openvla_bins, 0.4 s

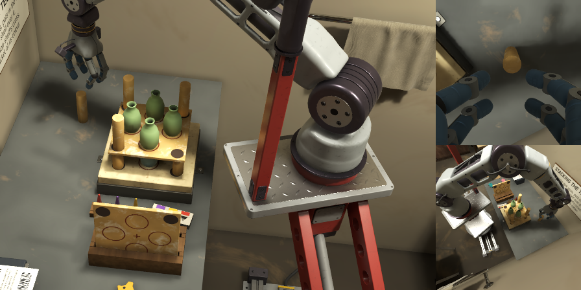R -355 -186 1756, -9 71 70, -78 -49 39, 38, tips 19 -27 147, 18 27 147, -18 27 146, -18 -27 147. Base. Camera 2054, 9 -70 -70

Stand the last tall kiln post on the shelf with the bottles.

124 141 145 128 128 128 77 128 128 128 128 128 128 128 128 128 128 128 128 128 128 128
